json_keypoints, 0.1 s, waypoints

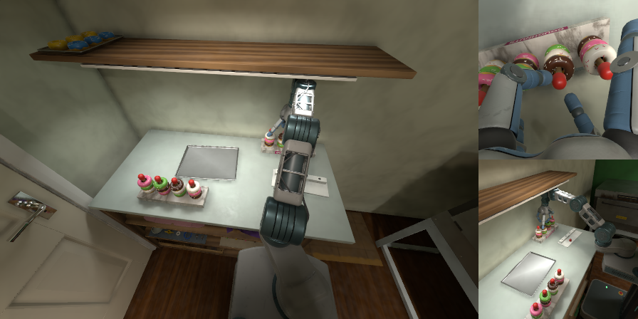R 756 13 162, 17 0 -98, 84 53 15, 33, tips 0 -25 157, 110 0 149, 0 27 157, -101 0 154. Base. Camera 18 174 708, 66 9 -75, 14 -99 0
{"arm": {"points": [735.5, 12.8, 280.0, 734.3, -0.6, 157.8, 778.5, 27.1, 165.8], "thumb": [0.0, -24.9, 156.8], "index": [110.4, 0.0, 149.3], "middle": [0.0, 26.9, 157.1], "ring": [-101.4, 0.0, 154.3]}, "base": [0.0, 0.0, 0.000]}

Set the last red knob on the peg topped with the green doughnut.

{"arm": {"points": [660.3, 3.2, 286.9, 651.9, -14.9, 163.4, 710.5, 23.1, 174.0], "thumb": [0.0, -34.5, 157.7], "index": [123.4, 0.0, 139.4], "middle": [0.0, 35.0, 156.9], "ring": [-123.4, 0.0, 139.0]}, "base": [0.2, 0.0, -0.001]}
